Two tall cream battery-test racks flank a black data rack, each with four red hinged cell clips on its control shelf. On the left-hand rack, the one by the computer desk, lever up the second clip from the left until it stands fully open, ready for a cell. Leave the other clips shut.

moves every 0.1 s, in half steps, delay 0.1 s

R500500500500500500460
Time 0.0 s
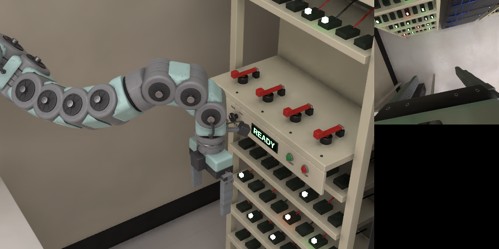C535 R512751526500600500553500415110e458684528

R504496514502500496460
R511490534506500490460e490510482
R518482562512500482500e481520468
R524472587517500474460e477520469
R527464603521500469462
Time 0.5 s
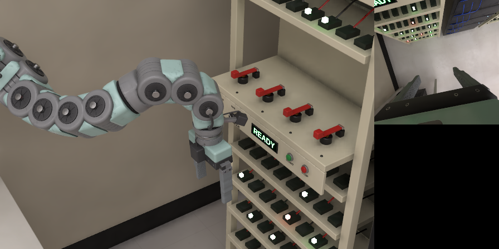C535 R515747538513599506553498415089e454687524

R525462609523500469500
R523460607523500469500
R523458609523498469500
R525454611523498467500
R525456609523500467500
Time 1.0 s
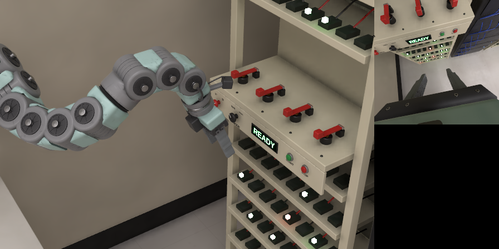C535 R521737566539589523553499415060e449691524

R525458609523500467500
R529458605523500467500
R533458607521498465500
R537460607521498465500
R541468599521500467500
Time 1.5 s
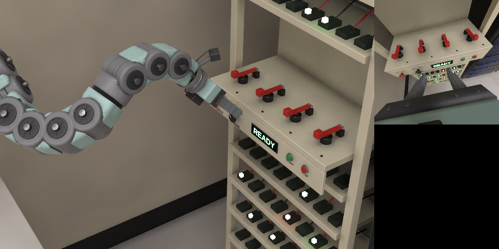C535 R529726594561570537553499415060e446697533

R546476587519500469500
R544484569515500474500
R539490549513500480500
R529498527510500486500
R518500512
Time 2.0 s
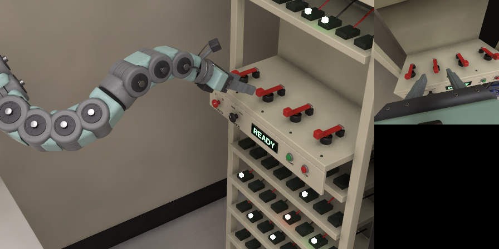C535 R539723610572552545553501415060e446704543

hold
R504496502
hold
hold
R500500500
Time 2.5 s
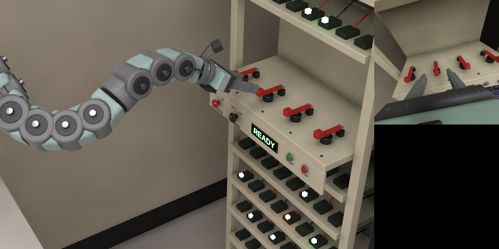C535 R540723611573551546553500415060e446704544

R502504502500500498476
R508516508
R514530516
R527540521
R537544525
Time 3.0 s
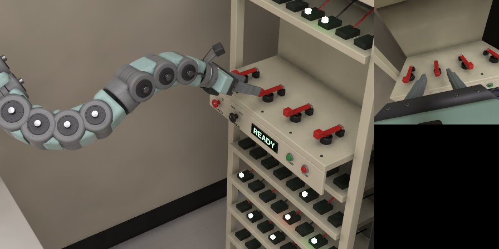C535 R544729614573550546553500415053e447707548

R539536527500502500500
R535528521
R524520513
R512514510
R504506506
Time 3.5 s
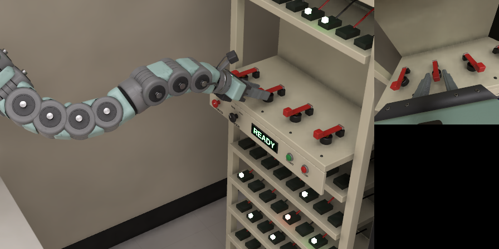C535 R551735619573550546553500415036e450710557

hold
hold
R500500500500500500480
hold
hold
hold
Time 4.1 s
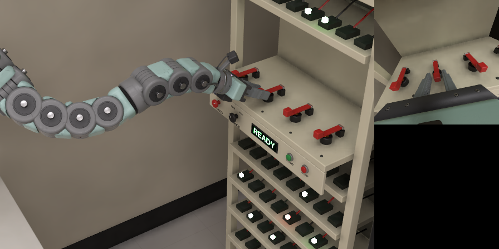C535 R551736619574550546553500415023e450710558

hold
hold
R500498500
R502490502500500500497
R504478502
R510464506
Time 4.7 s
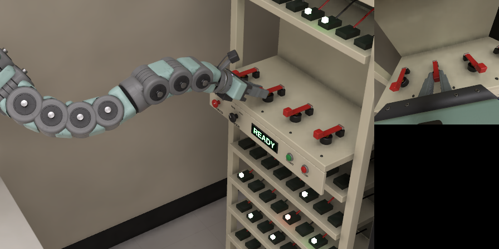C535 R552734619574551545552500415018e451709558

R516458510
R526450515
R535448521
R543454527
R547462529502500498508
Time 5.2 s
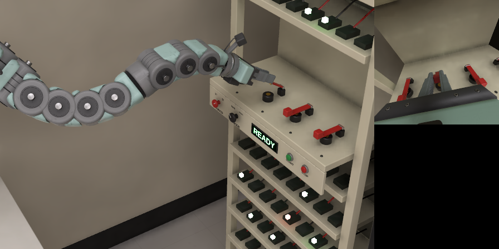C535 R558722623573551545552500415018e457701565

R551474531502500498506
R551484529
R545496527
R543502523502500500508
R535506519500500498507
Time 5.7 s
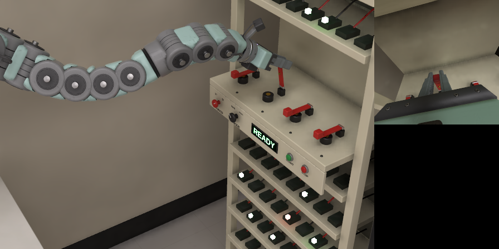C535 R570718631573550546553500415018e465693578

R528510515
R520510511
R514510508
hold
R506506502500500500500
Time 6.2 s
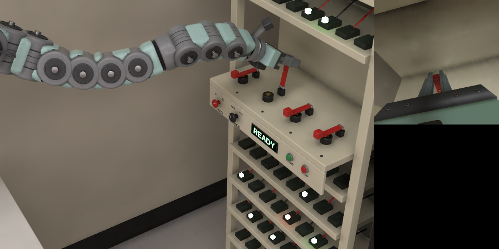C535 R574720633574550546553500415018e468691583

hold
hold
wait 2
R504504502500500500540
R504504502500500500540
R504504502500500500540
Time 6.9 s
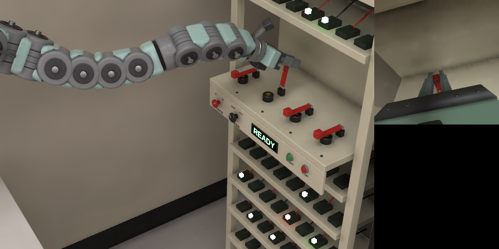C535 R575720633574550546553500415018e468691583

R504504502500500500540
R504500500500500500537
R500500498
hold
hold
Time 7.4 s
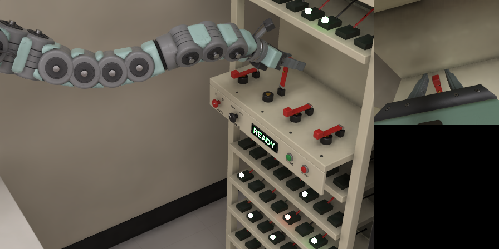C535 R575720633574550546553500415059e468691583

hold
hold
R496498498
R484494488
R467486479
R449476467
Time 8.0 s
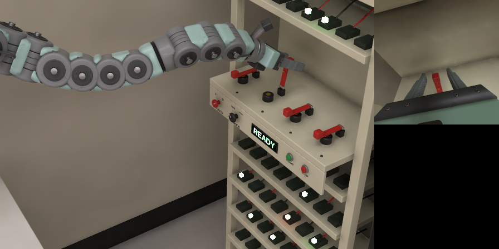C535 R572718631574550545552500415060e466693579

R435474462
R431474458
R431472458
R431474458
R433474460
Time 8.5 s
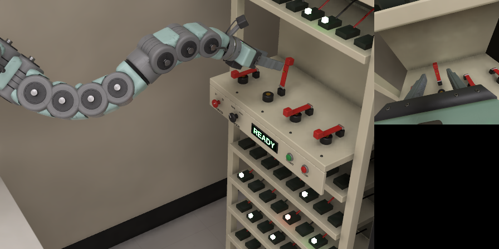C535 R554711620574550545552499415060e456697559

R445482467
R463486477502498502500e483482452
R482492490
hold
hold
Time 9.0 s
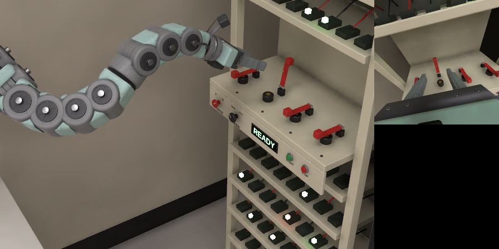C535 R545708615574550545552500415060e452694549

R500498500
hold
hold
hold
hold
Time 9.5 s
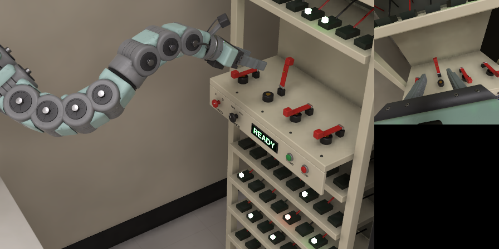C535 R545708615574550546553500415060e452694548

hold
hold
hold
hold
hold
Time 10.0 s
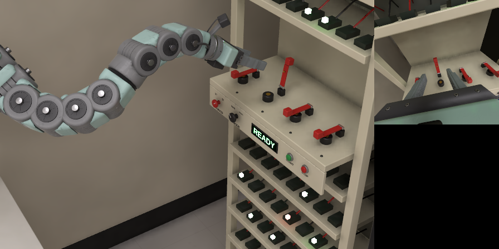C535 R545708615574550546553500415060e452694548

done
